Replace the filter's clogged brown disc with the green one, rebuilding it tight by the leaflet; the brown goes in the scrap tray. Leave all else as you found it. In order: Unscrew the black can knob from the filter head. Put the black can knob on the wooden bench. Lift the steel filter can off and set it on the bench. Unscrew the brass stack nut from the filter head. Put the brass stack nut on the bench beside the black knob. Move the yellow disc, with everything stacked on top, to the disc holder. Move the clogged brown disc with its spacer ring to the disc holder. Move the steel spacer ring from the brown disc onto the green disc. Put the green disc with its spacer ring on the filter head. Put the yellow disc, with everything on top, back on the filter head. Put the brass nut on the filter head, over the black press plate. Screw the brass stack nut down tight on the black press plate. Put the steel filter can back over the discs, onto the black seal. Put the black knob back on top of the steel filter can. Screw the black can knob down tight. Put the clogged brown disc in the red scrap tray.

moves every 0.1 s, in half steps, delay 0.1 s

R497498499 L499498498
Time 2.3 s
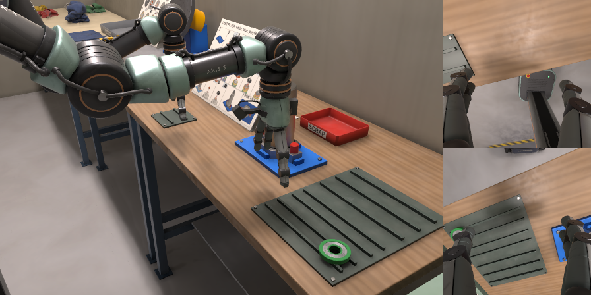C529 R523608427500600500480500598126t500425646i512574647m488574647e448551398 L467608507500600500520500402126t500575645i512426647m488426647e393575493

R499492498 L499492498
R498478497e504478499 L499478498e503480501
R498460497e502460499 L497460499e503462501
R496450498e503450501 L497450499e503452501
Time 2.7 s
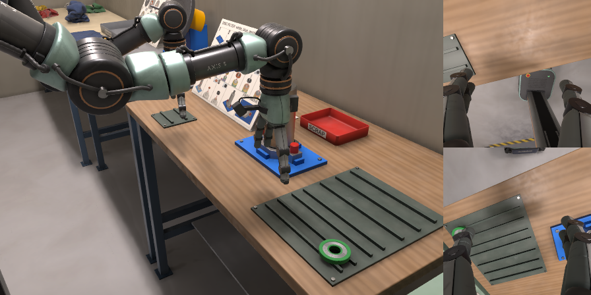C529 R523605427500600500480500598126t500425646i512574647m488574647e449550398 L467605507500600500520500402126t500575645i512426647m488426647e393574493

R496452498e503452501 L496452498e503456501
R497458499e504454499 L499456498e503456501
R499474498e504464499 L499472498e502466499
R499488498
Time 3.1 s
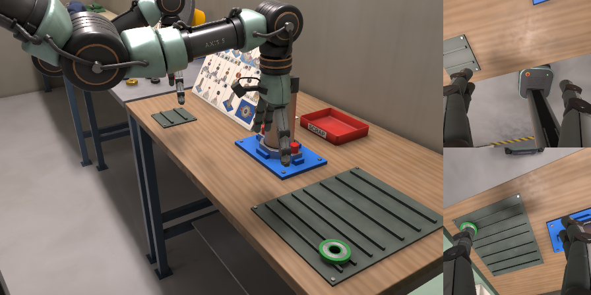C529 R523595428500600500480500598126t500425646i512574647m488574647e449540398 L467595507500600500520500402126t500575645i512426647m488426647e393565493

hold
hold
hold
hold
B500500502
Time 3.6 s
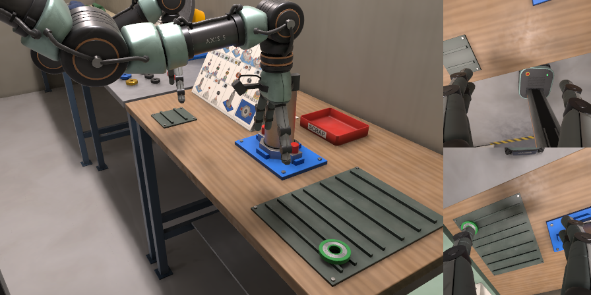C529 R523595428500600500480500598126t500425646i512574647m488574647e449538398 L467595507500600500520500402126t500575645i512426647m488426647e393563493

B500500511
B499500523
B498500536
B497501547
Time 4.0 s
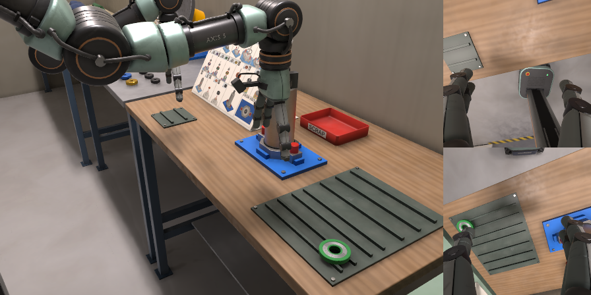C529 R523595432500600500477500597126t500425646i512574647m488574647e449538401 L464595510500600500523500403126t500575645i512426647m488426647e391563494

B497501559
B497500567
B497500574
B497500576
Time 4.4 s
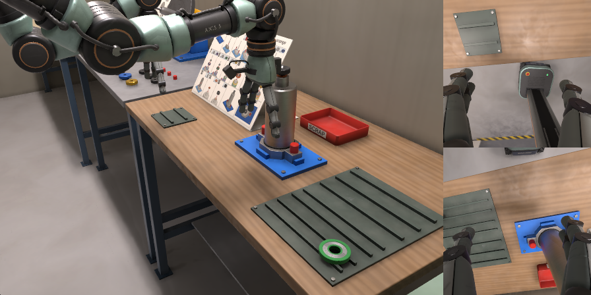C529 R517595458500600500461500592126t500425646i512574647m488574647e450538414 L447595525500600500539500408126t500575645i512426647m488426647e377563497

B496501577
B496501577
B497501575
B497500569
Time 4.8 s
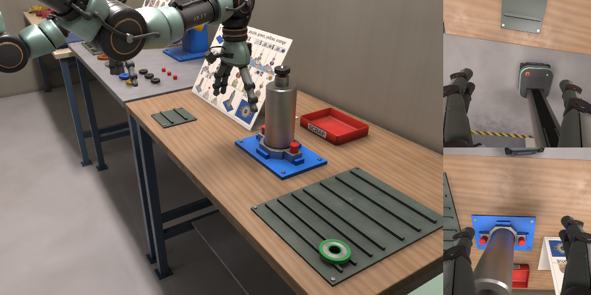C529 R504595491500600500441500581126t500425646i512574647m488574647e448538433 L420595540500600500559500419126t500575645i512426647m488426647e358563497

B497500562
B497500553
B498500541
B499500529
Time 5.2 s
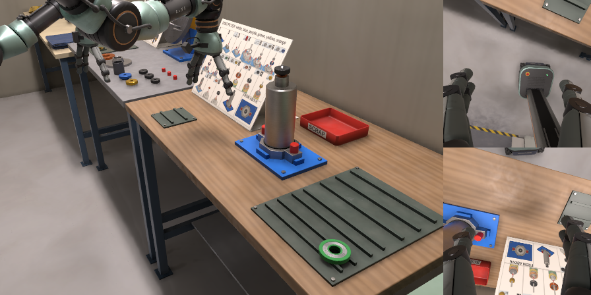C529 R487595514500600500427500569126t500425646i512574647m488574647e443538447 L395595547500600500573500431126t500575645i512426647m488426647e343563493

L501498497 B500500516
hold
hold
hold
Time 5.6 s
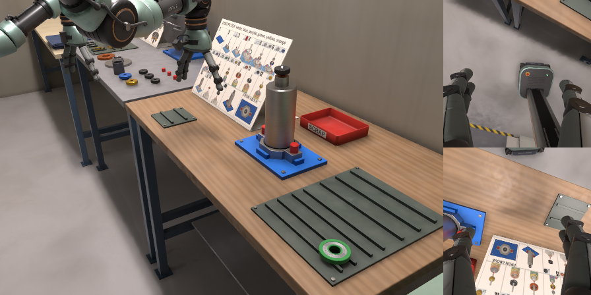C529 R481595521500600500424500565126t500425646i512574647m488574647e441538452 L388595549500600500576500435126t500575645i512426647m488426647e339563492

hold
hold
hold
hold
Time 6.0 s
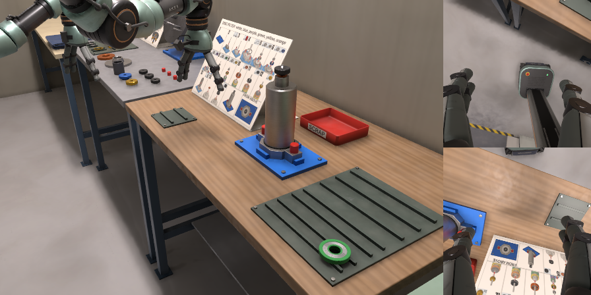C529 R482595521500600500424500565126t500425646i512574647m488574647e441538452 L388595549500600500576500435126t500575645i512426647m488426647e339563492

hold
hold
hold
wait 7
R504494492500508500500t500508500i500492500m500492500
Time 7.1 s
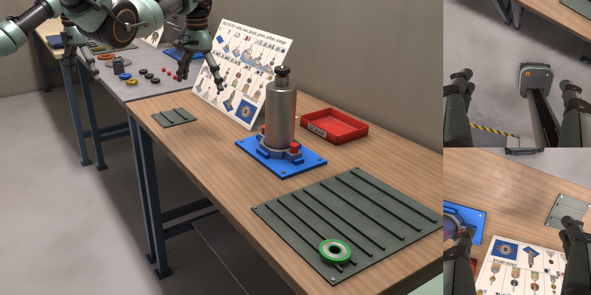C529 R482595521500600500424500565126t500425646i512574647m488574647e441538452 L388595549500600500576500435126t500575645i512426647m488426647e339563492

R513492484502516499500t500512500i500488500m500488500
R526488470502532496500t500511500i500489500m500489500
R536482461502546496500t500509499i500490499m500490499
R550474449505564497500t500507500i500489500m500489500
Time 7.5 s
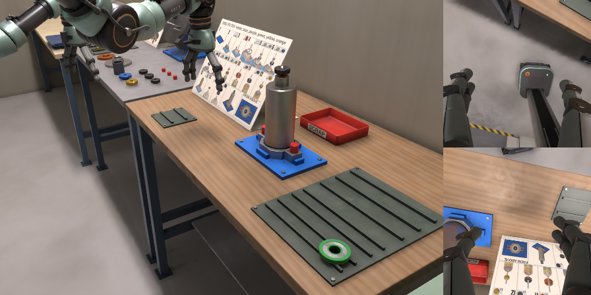C529 R486593517502600501436501577107t500437646i512561647m488561647e442540449 L388595549500600500576500435126t500575645i512426647m488426647e339563492

R560472439505576497500t500506500i500489500m500489500
R564472434507582495500t500506500i500488500m500488500
R566470433507584495500t500507500i500489497m500489497
R565470432508584497500t500507500i500489492m500489492
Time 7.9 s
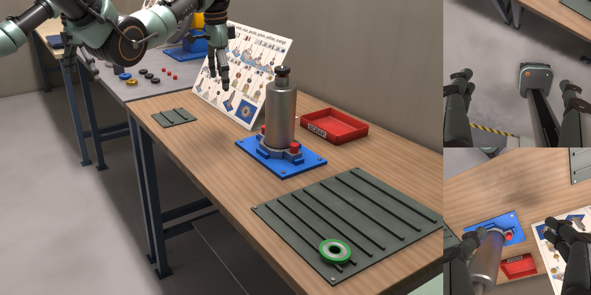C529 R498588505506600503486498599086t500445646i512548647m488548647e447545442 L388595549500600500576500435126t500575645i512426647m488426647e339563492

R567468432509586496500t500508500i500490490m500490490
R566468433511586498500t500509497i500495493m500495493
R564470434512584499500t500509493i500496494m500496494
R564470434513584498500t500509490
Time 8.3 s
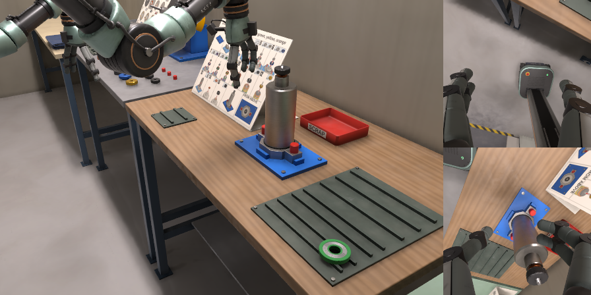C529 R513581491510599505547490588064t500455644i512536637m488536637e455548431 L388595549500600500576500435126t500575645i512426647m488426647e339563492

R564470434513584498500t500505493
R564470434514584500500t500504494i500500499m500500499
R564470434517584500500t500502498
R564470434517584500500t500503502i500497499m500497499
